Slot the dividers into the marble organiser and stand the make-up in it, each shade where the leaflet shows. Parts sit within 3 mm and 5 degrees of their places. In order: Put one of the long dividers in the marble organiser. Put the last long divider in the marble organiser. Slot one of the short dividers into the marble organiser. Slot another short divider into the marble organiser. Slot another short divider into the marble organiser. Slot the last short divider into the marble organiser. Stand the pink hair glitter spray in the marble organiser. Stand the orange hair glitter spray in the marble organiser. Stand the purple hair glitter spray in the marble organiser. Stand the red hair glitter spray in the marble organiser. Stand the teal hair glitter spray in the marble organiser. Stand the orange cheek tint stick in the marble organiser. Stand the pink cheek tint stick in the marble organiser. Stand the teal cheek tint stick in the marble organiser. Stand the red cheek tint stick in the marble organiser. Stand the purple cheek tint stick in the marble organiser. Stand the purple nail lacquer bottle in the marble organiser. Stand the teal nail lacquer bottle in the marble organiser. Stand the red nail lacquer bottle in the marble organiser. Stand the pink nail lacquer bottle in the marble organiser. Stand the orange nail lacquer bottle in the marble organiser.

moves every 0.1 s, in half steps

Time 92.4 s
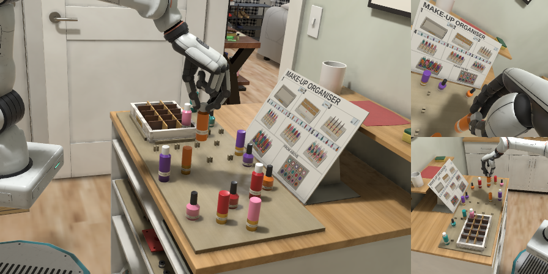C524 R508604550501600500600499494011t521550676i534581678m509582677r486558581l469559574e373543565

R482464600
R480480607500496500500r499502499
R480494607
R478496608502496499500
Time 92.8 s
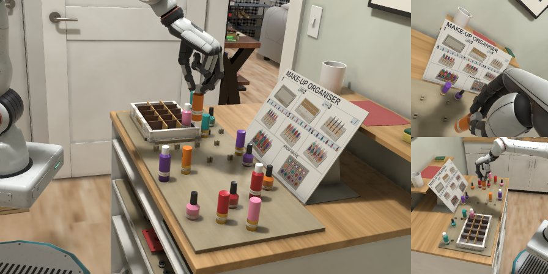C524 R504601573501600499600499496011t521550676i534581678m509582677r486560580l469560572e367542567

R478500606r500502499
R478498608503496500500
R478500608
R480498607503496500500
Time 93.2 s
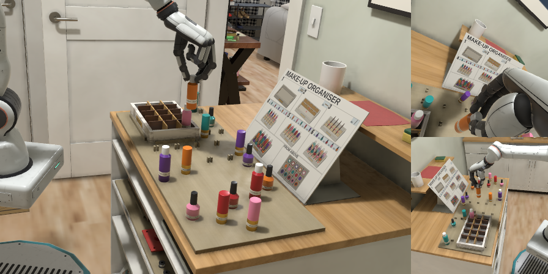C524 R499601597502600499600498498011t521550676i534581678m509582677r486561579l469560572e364542567

R481498609502494499500
R478500606
R478500608
R480500602503496500500
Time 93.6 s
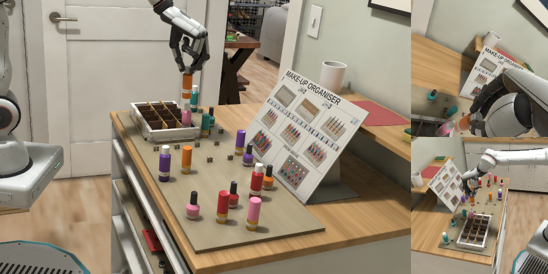C524 R494601621503600499600497501011t521550676i534581678m509582677r486561579l469560572e367542569

R483518592
R485542572
R491568537
R496582508503498500500
